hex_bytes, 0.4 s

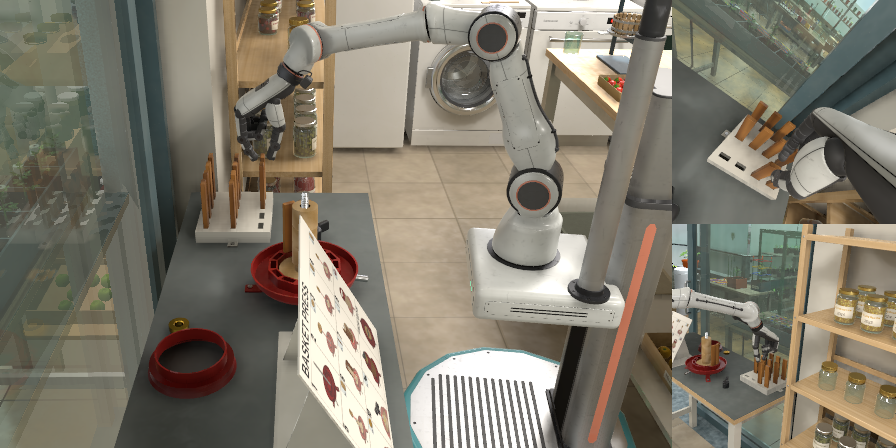R -163 694 1573, 6 100 0, -100 6 -4, 7, tips 21 46 177, 22 87 178, 9 62 105, -14 57 93, -30 55 85. Base. Camera 870, 1 49 87, 100 -2 0

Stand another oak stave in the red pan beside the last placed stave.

7FF81386E7F37FC7FDF2D800800800800800800800800800800800800800800800800800800
